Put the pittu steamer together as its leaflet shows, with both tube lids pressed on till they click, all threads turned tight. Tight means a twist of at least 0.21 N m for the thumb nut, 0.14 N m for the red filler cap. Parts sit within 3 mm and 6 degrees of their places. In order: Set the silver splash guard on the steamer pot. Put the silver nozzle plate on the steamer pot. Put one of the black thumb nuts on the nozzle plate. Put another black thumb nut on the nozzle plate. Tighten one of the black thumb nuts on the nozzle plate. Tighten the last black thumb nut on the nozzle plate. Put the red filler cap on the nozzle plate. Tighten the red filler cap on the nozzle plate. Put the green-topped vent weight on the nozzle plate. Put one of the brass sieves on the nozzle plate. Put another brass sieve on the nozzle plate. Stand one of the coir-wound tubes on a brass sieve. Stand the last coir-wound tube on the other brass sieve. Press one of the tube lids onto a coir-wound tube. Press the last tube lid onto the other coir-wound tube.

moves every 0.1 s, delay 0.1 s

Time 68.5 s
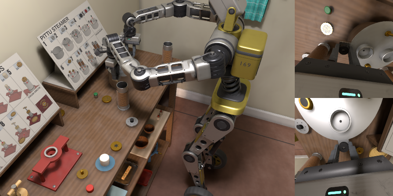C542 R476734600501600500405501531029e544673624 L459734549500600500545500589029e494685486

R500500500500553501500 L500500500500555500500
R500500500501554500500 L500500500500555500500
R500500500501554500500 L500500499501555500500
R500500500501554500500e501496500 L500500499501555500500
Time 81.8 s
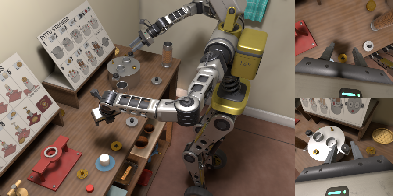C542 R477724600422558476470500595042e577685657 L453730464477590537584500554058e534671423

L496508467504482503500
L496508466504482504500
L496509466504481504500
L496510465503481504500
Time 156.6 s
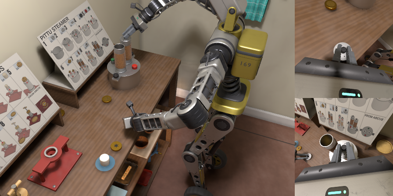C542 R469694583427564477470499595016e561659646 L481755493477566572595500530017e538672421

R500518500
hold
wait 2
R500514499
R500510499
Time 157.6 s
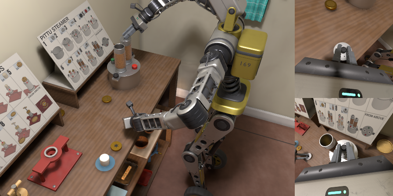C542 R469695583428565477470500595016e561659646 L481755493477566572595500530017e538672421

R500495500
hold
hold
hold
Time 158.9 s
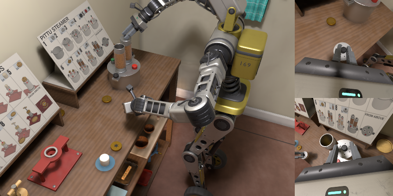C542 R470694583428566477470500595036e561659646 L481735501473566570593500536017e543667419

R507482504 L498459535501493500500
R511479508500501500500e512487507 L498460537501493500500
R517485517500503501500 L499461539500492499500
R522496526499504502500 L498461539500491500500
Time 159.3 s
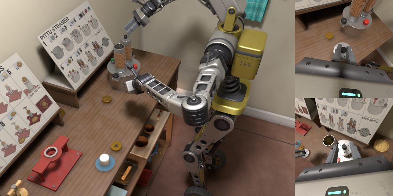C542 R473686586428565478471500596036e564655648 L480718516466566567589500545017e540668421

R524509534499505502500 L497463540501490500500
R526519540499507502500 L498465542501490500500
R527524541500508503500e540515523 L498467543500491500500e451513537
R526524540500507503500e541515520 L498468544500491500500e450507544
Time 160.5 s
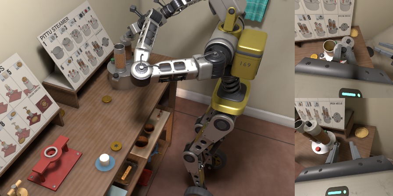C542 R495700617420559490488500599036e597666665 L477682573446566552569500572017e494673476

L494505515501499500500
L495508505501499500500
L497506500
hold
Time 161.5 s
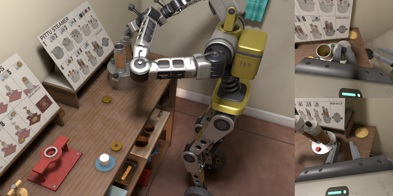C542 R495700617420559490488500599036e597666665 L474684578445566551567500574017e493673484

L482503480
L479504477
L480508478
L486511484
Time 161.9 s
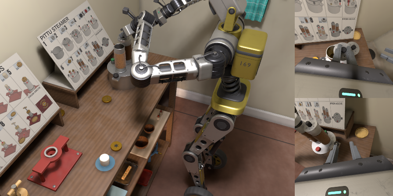C542 R495700617420559490488500599036e597666665 L467686571445566551567500574017e494674475

L492514491
L497513497
L499511499
L500509500
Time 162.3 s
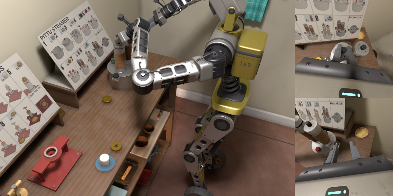C542 R495700617420559490488500599036e597666665 L463691566445566551567500574017e496677469

L500509500
L500506500
hold
hold
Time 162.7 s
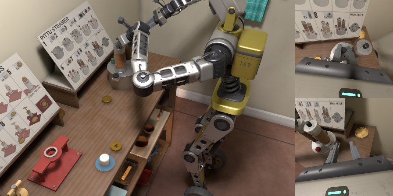C542 R495700617420559490488500599036e597666665 L463695566445566551567500574017e496679469

L500503500
L500507500
L500510499
L500512500499500499500
L500515500
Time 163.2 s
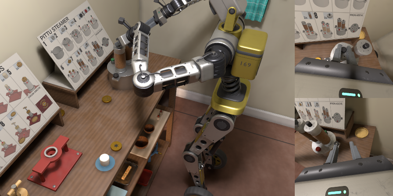C542 R495700617420559490488500599036e597666665 L463695566444565552567500574017e496679468

L500517500
hold
L500517499
hold
hold
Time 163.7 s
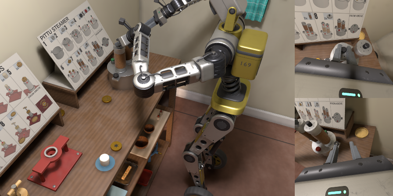C542 R496700617420559490488500599036e597666665 L463695566443563552568500574017e496680468

L500514499
L501510499
L501506499
L501501499
L500499499
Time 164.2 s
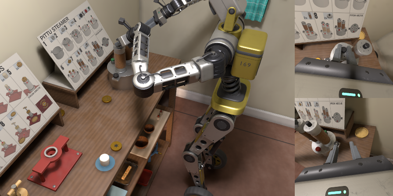C542 R495700617420559490488500599036e597666665 L463695566444565552567500574017e496680468

L500496500
hold
L501496500
hold
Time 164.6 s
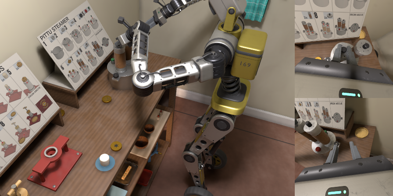C542 R495700617420559490488500599036e597666665 L463694566445566551567500574017e496679469

hold
hold
L500501500
L500502500
L500502500
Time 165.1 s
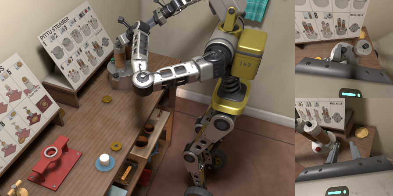C542 R495700617420559490488500599036e597666665 L463694566445566551567500574017e496679469

L500501499500500500519
hold
hold
hold
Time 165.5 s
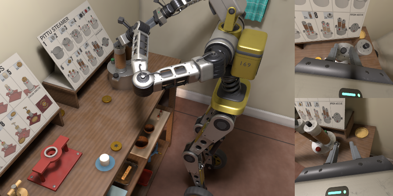C542 R495700617420559490488500599036e597666665 L463694566445566551567500574036e496679469

L501500500
L502495499
L503488497
L504480493500499500500
L504475486
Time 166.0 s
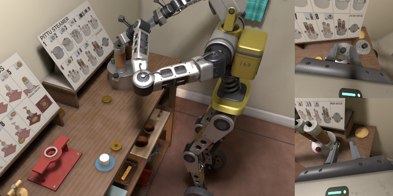C542 R495700617420559490488500599036e597666665 L464691565445566551567500574036e496678469

L500477474501498501500
L493484462501496502540e512492467
L487494453502495502540
L484502448502494502540
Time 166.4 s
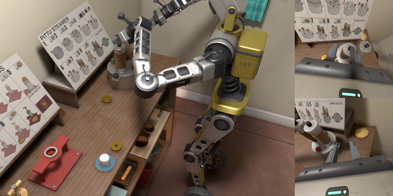C542 R495700617420559490488500599036e597666665 L462683552441564549564500577056e499674461

L482506446502494503500
L483506448501494503500
L486506454501495502500
L490504462501497501500
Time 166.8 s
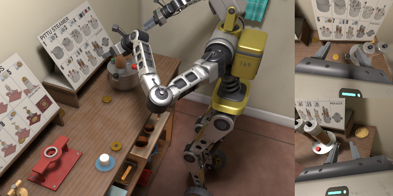C542 R495700617420559490488500599036e597666665 L456685530435561545557500582080e511675442

L493502473500498501500
L496501482
L498501492500499500500
L499500497
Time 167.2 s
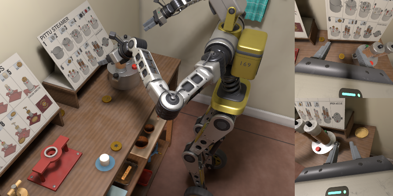C542 R495700617420559490488500599036e597666665 L453686519433560544555501584080e519674433

hold
hold
hold
hold
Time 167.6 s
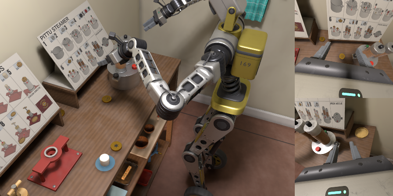C542 R495700617420559490488500599036e597666665 L453686519433560544555500584080e520673433

hold
hold
hold
hold
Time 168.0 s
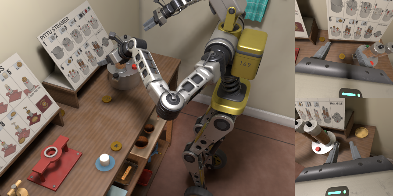C542 R495700617420559490488500599036e597666665 L453686519433560544555500584080e520673433

done
